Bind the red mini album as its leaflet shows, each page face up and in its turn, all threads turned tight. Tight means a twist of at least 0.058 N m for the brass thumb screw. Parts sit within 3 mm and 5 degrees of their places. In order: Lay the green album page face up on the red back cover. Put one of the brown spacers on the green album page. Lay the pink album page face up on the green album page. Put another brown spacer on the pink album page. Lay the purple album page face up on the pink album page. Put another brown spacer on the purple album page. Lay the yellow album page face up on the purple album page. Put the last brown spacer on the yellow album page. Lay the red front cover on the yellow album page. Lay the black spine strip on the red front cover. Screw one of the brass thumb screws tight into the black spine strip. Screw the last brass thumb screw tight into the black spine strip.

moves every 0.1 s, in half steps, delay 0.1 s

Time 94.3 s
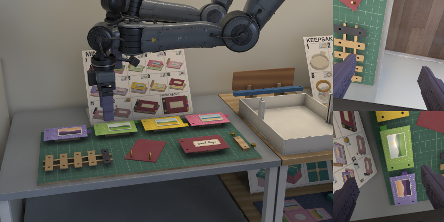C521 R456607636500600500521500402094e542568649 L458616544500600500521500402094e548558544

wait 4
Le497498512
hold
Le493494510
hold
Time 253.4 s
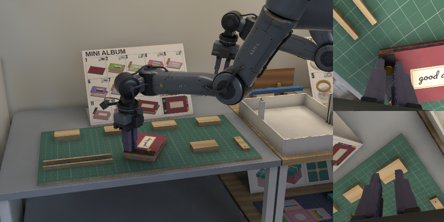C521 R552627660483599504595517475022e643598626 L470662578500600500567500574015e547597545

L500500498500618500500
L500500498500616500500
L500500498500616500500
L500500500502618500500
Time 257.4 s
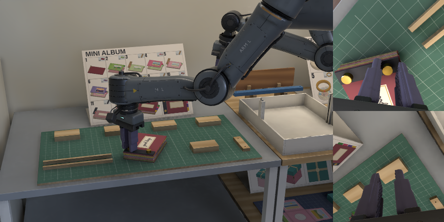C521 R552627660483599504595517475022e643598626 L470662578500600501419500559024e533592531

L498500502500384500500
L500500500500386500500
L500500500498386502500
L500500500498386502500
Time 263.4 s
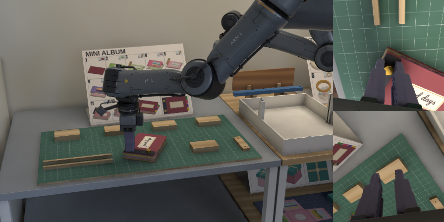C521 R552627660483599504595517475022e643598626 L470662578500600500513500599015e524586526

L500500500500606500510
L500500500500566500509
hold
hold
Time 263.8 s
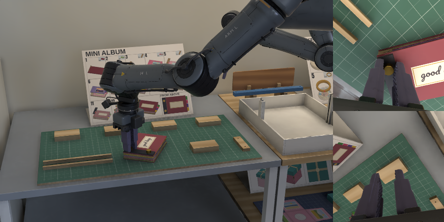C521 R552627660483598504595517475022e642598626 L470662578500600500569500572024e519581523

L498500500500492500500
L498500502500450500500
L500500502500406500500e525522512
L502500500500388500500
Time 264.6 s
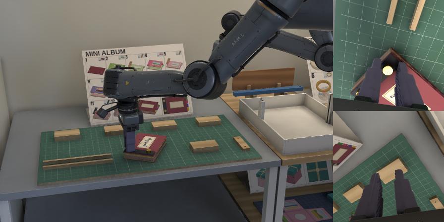C521 R552627660483598504595517475022e643598626 L470661578500600500462500593024e525587527

L504500499500384500500e549532526
L500500500500384500500
L500500500500384500500
L500500500498384500500
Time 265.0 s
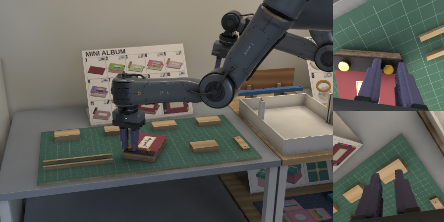C521 R552627660483599504595517475022e643598626 L470661578500600501404500529024e536594532

L500500500498386500500
L500500500500386500500
L500500500500386502500
L500500500498386502500
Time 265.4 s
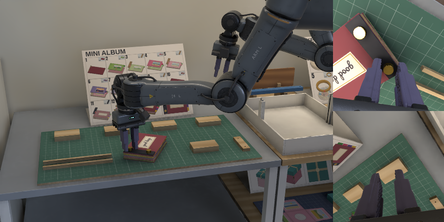C521 R552627660483599504595517475022e642598626 L470661578501600500418501443024e544598535

L500500500498386500500
L500500500500384500500
L500500502500384502500
L500500500500384502500
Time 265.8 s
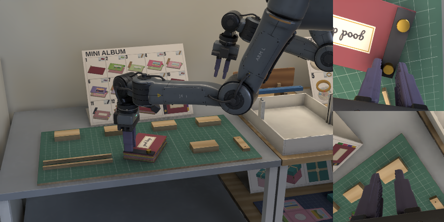C521 R552627660483599504595517475022e642598626 L470661578500600500492500400024e549600536

L500500500500386500500
L500500500500386500500
L500500502498386500500
L500500500498384500500
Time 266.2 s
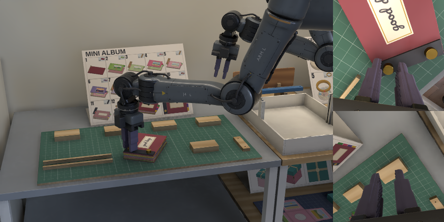C521 R552627660483598504595517475022e642598626 L470661578500600500572500431024e551600537

L498500500500384500500
L498500500500386500500
L500500500498386500500
L500500500498384500500
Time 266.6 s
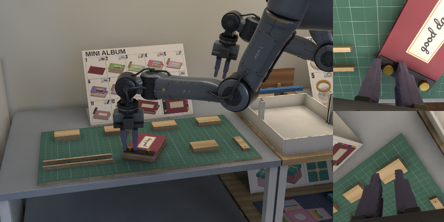C521 R552627660483599504595517475022e643598626 L470661578500600500599500513024e550599540

L500500500500384500500
L500500500500386500500e490488522
L500500500498394500500
L500500498498434500500
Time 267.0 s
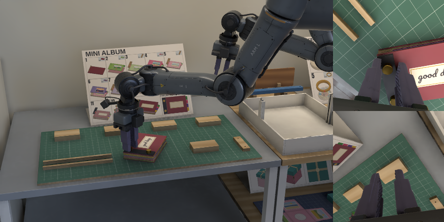C521 R552627660483598504595517475022e643598626 L470661578500600501553499585024e548597545

L500498502500478500500
hold
hold
L500500500500500500486
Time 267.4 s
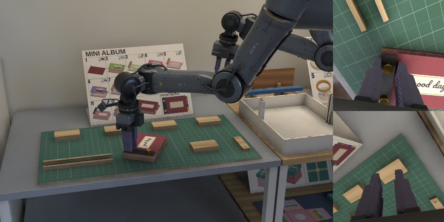C521 R552627660483599504595517475022e643598626 L470661578500600500536500593024e547595548

hold
hold
hold
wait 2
L500500500500528500495
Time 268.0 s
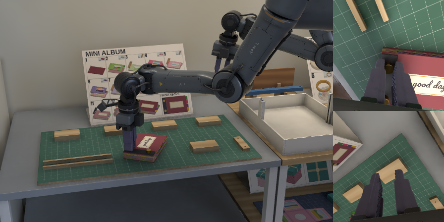C521 R552627660483599504595517475022e643598626 L470661578500600500536500593015e547595548

L498500500500574500500
L500502500500606500500
L500500500500616500500
L500500498500616500500
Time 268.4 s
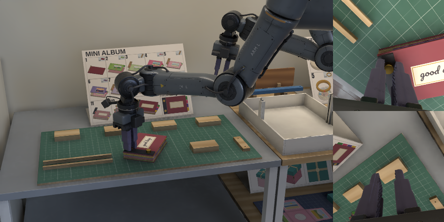C521 R552627660483599504595517475022e643598626 L470661578500600500575500566015e548597544

L500502498500616500500
L500502498500614500500
L500502500500614500500
L502502500500616500500
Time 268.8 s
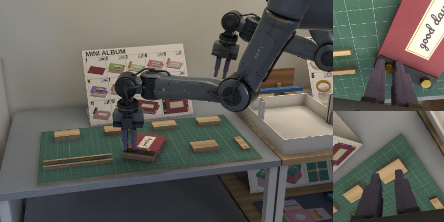C521 R552627660483599504595517475022e643598626 L470661578500600500599500483015e550599539

L502502498500616500500
L502502498500616500500
L502502498500614500500
L502502498500614498500
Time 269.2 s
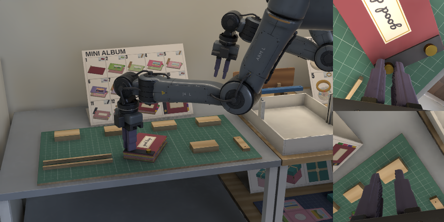C521 R552627660483598504595517475022e643598626 L470661578500600500549500413015e551600537

L502502498500616498500
L502502498500616500500
L502502498500616500500
L500502498500616498500e471490495
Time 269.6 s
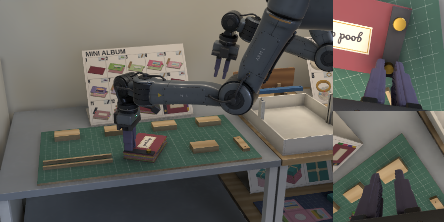C521 R552627660483598504595517475022e643598626 L470661578500600500463500407015e549599535

L500502498498614500500
L500502498500614500500
L500502498500614500500
L500502498498616500500
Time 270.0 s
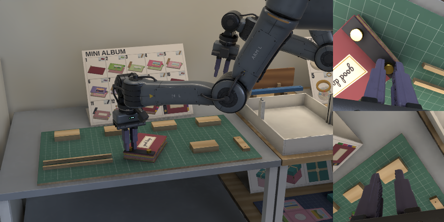C521 R552627660483599504595517475022e643598626 L470661578500600500405500470015e543597534

L498502498498616500500
L498502498500616500500
L500502498500616500500e467482486
L500502498500616500500e484490491
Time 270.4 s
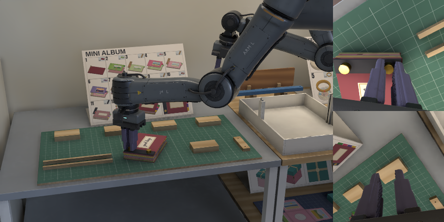C521 R552627660483598504595517475022e643598626 L470661578500600500417500556015e534593531

L500502500500616500500e482488491
L500504502500616500500
L500504500500616500500
L500502500500616500500e466476482
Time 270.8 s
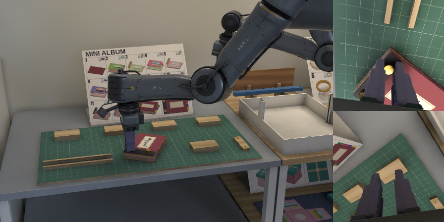C521 R552627660483599504595517475022e643598626 L470662578500600500491500600016e529589529

L500502502500616498500
L500502502500616498500
L500502500500616500500
L500502500500590500500
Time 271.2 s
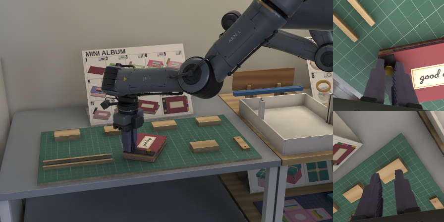C521 R552627660483598504595517475022e643598626 L470662578500600500571500570015e521584525

L500502500500542500500
hold
hold
L500502500500500500511
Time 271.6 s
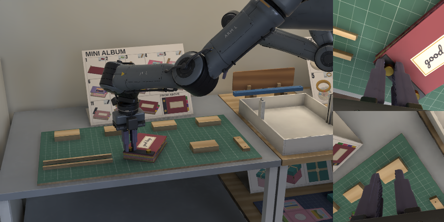C521 R552627660483599504595517475022e643598626 L470662578500600500593500536015e519581523

hold
hold
hold
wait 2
L500498500
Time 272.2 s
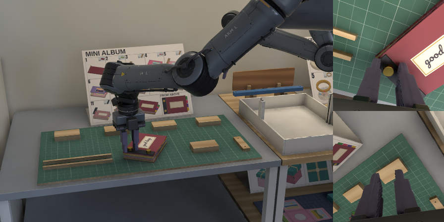C521 R552627660483599504595517475022e643598626 L470662578500600500593500536026e519581523

L500494500
L502490498500498500500
L510486490500488500500
L525484479500476502500e495494460
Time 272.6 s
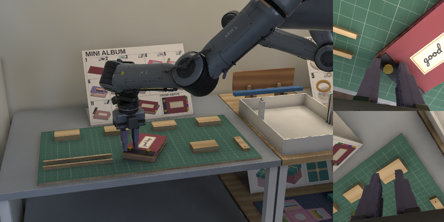C521 R552627660483598504595517475022e643598626 L471661577500600500593500537026e519581523

L544486462500460502500e484476424
L563488442500442500500e489472404
L583496430500428498500e508482397
L592500424502422498500e520482395
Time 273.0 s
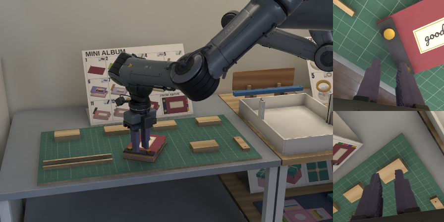C521 R552627660483599504595517475022e642598626 L482658568499600500574501568026e517578508

L592500424502420498500e520470397
L586496425500422498500e513456406
L578492435500432498500e508452421
L566492447502442498500e507454436
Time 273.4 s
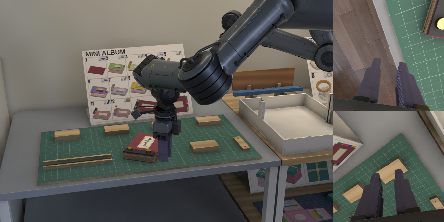C521 R552627660483599504595517475022e642598626 L501657551499600499524501597026e521572486

L543492466502462498500e503466459
L523492480500480500500e500480480
L507496493500492500500e499490492
L502498500
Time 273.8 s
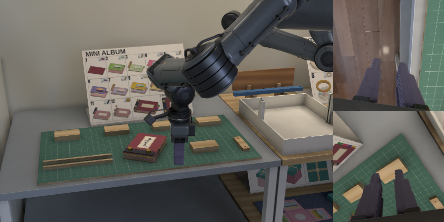C521 R552627660483598504595517475022e642598626 L509655544499600500499500600026e522564476

L500500500
hold
hold
hold
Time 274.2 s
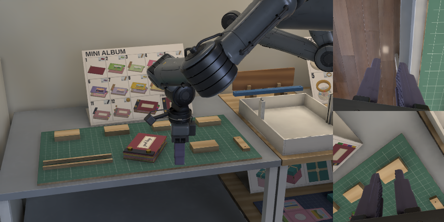C521 R552627660483599504595517475022e642598626 L509655544500600500499500600026e522564475

hold
hold
hold
hold
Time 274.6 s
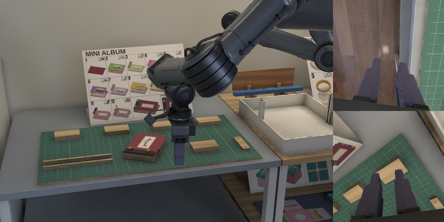C521 R552627660483599504595517475022e642598626 L509655544500600500499500600026e522564475

done
